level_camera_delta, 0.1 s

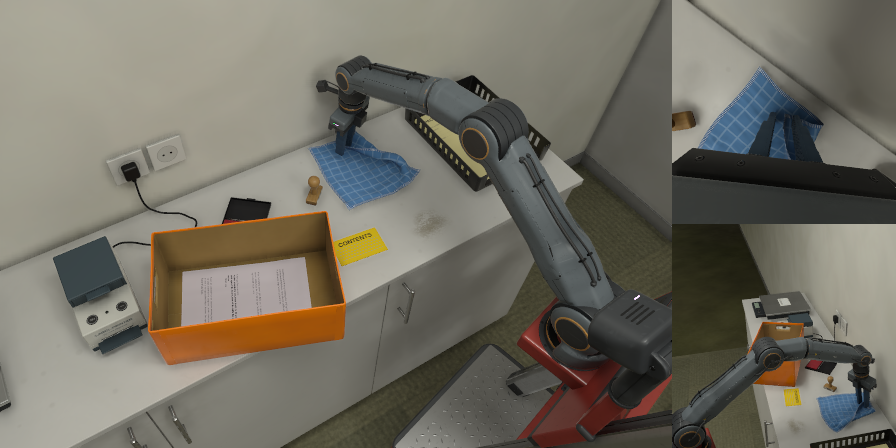R 34 1156 1153, -8 99 10, 54 -4 84, 30. Camera 1174, 1 80 60, 100 -1 0

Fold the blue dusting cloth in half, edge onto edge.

R500500500500500500496
